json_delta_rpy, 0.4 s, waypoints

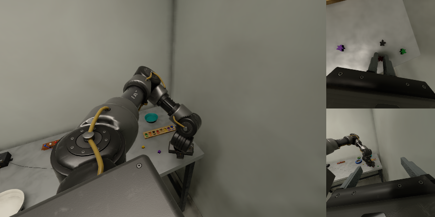R 421 -74 446, 28 94 -20, 96 -27 9, 110. L 415 444 22, 25 31 -92, 78 -63 0, 15. Camera 95 75 674, 41 69 -60, 86 -51 0

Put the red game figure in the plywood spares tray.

{"right": {"position": {"x": 0.0, "y": -0.2, "z": 0.2}}, "left": {"position": {"x": 0.5, "y": -0.2, "z": 16.1}, "rotation": {"roll": 0.0, "pitch": 0.0, "yaw": 0.5}, "grip": 0.12}}
